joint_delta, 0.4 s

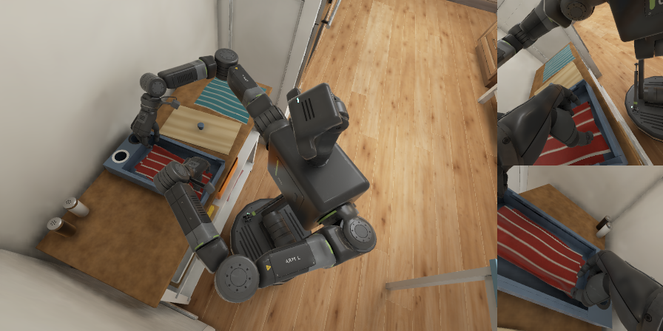R joints -23 94 37 102 111 -62 -25, 450 -414 73, -3 3 -100, 80 60 0, 13, tips 15 27 125, 15 67 125, 7 44 71, -10 40 66, -21 39 59. L joints 102 -4 -86 79 126 -72 -57, 333 -183 76, -6 -1 -100, 72 69 -5, 40, tips 15 -9 124, 15 -84 125, 6 -43 74, -10 -40 66, -21 -39 60. Torso joints 198. Base. Camera 426 220 834, -31 -44 -85, -89 45 9

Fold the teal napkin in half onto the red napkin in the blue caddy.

R527530524482527457518501t500500500i499500500m499500503r500500500l501500500 L549483512492539495521499t500500500m500500500r500500499l500500500 T499 B500500500
